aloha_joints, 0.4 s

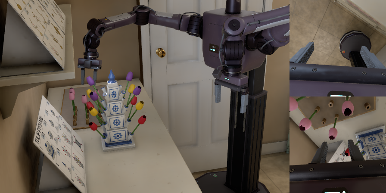R joints 109 48 -117 60 -66 23 59, 650 -402 229, 28 16 -95, -71 70 -9, 48. L joints -25 130 29 109 -74 33 133, 445 334 298, 0 0 -100, 0 -100 0, 110. Torso joints 770. Base. Camera 1383 1105 852, -53 -75 -40, -80 60 -5
[-0.436, 2.273, 0.501, 1.907, -1.292, 0.569, 2.318, 1.00, 1.902, 0.845, -2.038, 1.040, -1.158, 0.398, 1.030, 0.43, 0.770, 0.000, 0.000, 0.000]

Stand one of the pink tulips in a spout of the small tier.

[-0.434, 2.271, 0.500, 1.910, -1.293, 0.568, 2.319, 1.00, 1.796, 0.745, -2.039, 0.839, -1.135, 0.457, 1.205, 0.43, 0.771, 0.000, 0.000, 0.000]
